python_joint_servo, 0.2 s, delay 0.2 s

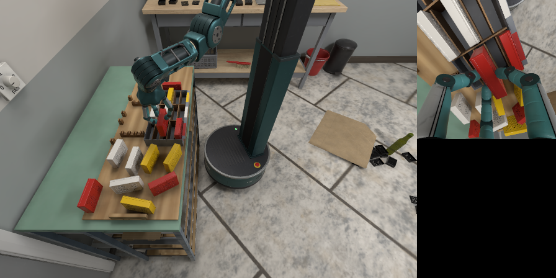R joints -34 41 53 -37 -108 -76, 511 217 980, -4 0 -100, -21 98 1, 27, tips 0 -19 152, 22 13 153, -18 10 152. Torso joints 832. Base. Camera 495 778 1505, -19 -59 -78, -95 32 -1
arm.servo_j([-0.591, 0.709, 0.926, -0.653, -1.889, -1.332])
arm.gripper.move(0.027)
arm.move_thumb(0.000, -0.019, 0.152)
arm.move_index(0.022, 0.013, 0.153)
arm.move_middle(-0.018, 0.010, 0.152)
torso.move(0.832)
base.move(0.000, 0.000, 0.000)

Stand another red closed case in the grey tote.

arm.servo_j([-0.590, 0.736, 0.734, -0.627, -1.755, -1.230])
arm.gripper.move(0.013)
arm.move_thumb(0.000, -0.016, 0.151)
arm.move_index(0.013, 0.007, 0.149)
arm.move_middle(-0.015, 0.011, 0.151)
